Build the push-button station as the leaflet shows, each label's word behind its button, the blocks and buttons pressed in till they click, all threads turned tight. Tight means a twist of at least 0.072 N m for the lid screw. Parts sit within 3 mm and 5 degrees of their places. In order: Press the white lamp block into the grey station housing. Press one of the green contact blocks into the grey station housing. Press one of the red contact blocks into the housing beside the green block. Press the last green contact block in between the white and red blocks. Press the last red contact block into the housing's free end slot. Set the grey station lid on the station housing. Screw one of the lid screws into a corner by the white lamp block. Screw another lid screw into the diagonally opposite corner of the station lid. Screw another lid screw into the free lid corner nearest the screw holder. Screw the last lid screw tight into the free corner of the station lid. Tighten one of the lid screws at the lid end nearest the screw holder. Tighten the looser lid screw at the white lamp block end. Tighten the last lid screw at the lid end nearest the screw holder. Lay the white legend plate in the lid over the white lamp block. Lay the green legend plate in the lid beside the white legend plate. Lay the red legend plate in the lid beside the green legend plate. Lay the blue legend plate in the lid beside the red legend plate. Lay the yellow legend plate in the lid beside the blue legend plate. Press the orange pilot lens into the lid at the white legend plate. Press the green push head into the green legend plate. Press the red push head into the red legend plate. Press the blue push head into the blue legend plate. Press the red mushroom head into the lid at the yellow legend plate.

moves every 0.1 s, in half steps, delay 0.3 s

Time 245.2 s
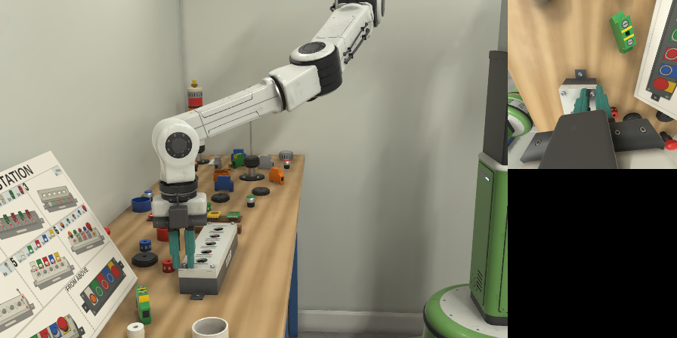C514 R464603481501600500403501475016e531517528

R500500500500390500500
R500500500500392500500
R500500500500392500500
R500500500500392500500
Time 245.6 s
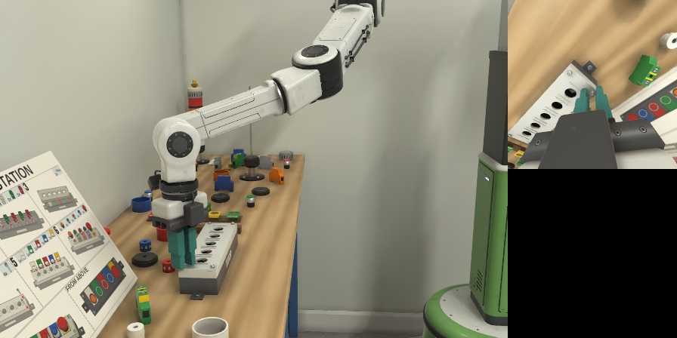C514 R464603481500600500453500412016e532520529

R500500500500392500500
R500498500500392500500
R500498500500392500500
R502500500500392500500
